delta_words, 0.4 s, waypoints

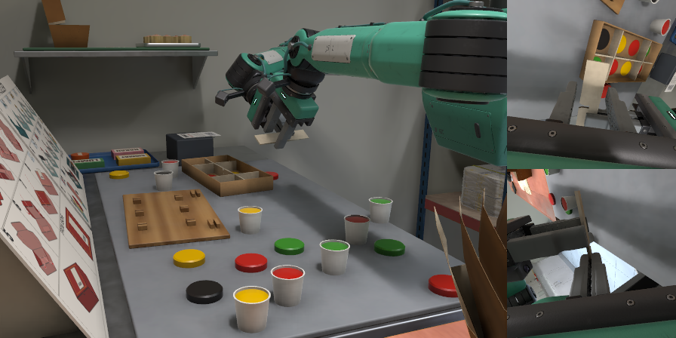R 72 180 1076, 44 57 -69, -30 82 49, 2. L 44 179 1042, -31 82 48, -44 -57 69, 38. Base. Camera 332, 0 23 97, 100 0 0

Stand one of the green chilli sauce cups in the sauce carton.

R right 0 tipaway 0 close 2 L right 5 up 10 near 10 tipaway 0 B500500500
